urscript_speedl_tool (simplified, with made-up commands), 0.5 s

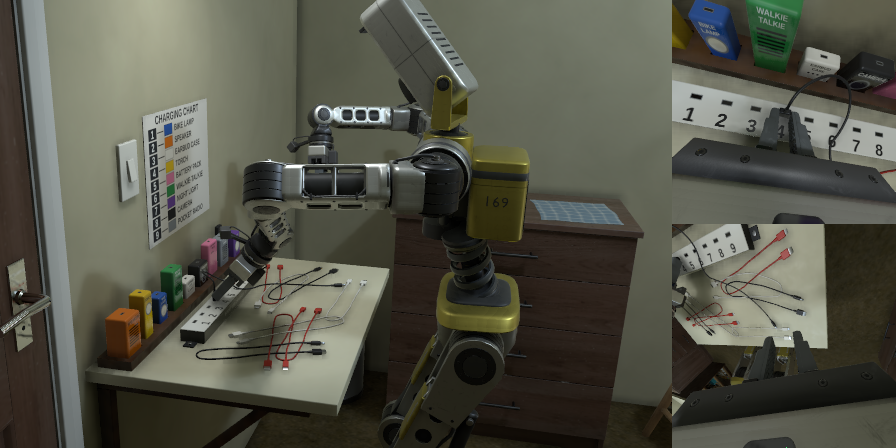R -28 462 1790, 3 93 -36, 19 34 92, 26. L -250 622 1473, -63 76 14, 20 -1 98, 15. Base. Camera 672, 1 29 96, 100 -3 0

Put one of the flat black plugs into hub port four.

right: speedl(in_tool([0.000, 0.000, 0.000, 0.00, 0.00, 0.00]), a=5)
right: rq_move(195)
left: speedl(in_tool([0.001, 0.000, 0.000, 0.00, 0.00, 0.00]), a=5)
left: rq_move(186)
set_base([0.000, 0.000, 0.000])
